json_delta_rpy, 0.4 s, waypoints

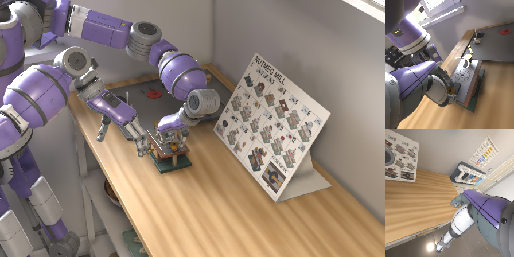R 458 -155 315, 0 0 -100, 100 0 0, 96, tips 15 -12 123, 21 106 124, 4 106 125, -13 107 122. L 443 190 91, -1 16 -99, 100 6 0, 21, tips 17 -28 124, 23 -64 125, 6 -65 125, -10 -42 58. Base. Camera 1050 -1220 1120, -31 79 -54, 93 36 0

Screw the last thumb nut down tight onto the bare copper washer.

{"right": {"position": {"x": -1.1, "y": 0.6, "z": 0.3}, "rotation": {"roll": 0.0, "pitch": -0.1, "yaw": 0.0}}, "left": {"rotation": {"roll": 0.1, "pitch": 0.0, "yaw": 43.6}, "grip": 0.28, "thumb": {"thumb_x": -0.8, "thumb_y": 1.8, "thumb_z": -0.9}, "index": {"index_x": 0.0, "index_y": -3.8, "index_z": -0.1}, "middle": {"middle_x": 0.0, "middle_y": -3.0, "middle_z": 0.0}, "ring": {"ring_x": 0.0, "ring_y": 0.3, "ring_z": -0.4}}, "base": {"forward": -0.1, "left": 0.5, "turn_left": 0.0}}
